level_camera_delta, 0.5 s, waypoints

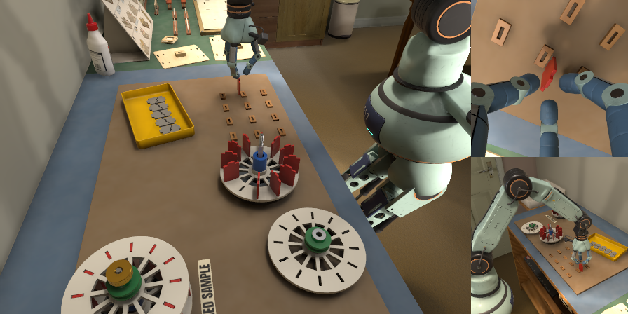R 9 400 822, 1 100 0, -98 0 -17, 23, tips 0 -19 147, 17 10 147, -17 9 147. Base. Camera 487, 0 66 75, 100 0 0

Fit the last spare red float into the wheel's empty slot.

R497524501500500500501i500501500m500500500 B500500500
